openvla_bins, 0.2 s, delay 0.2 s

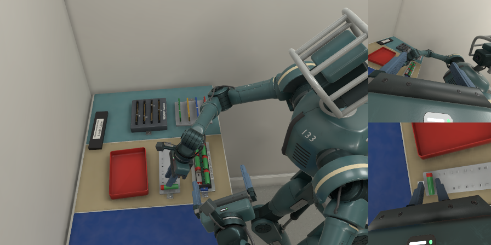R -53 202 1365, -38 71 59, -13 -68 73, 29. L 84 135 913, -9 -63 77, 92 -34 -18, 110. Base. Camera 1996, -5 -72 -69

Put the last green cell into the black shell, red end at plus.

128 128 128 128 128 128 68 128 128 128 128 128 128 255 128 128 128
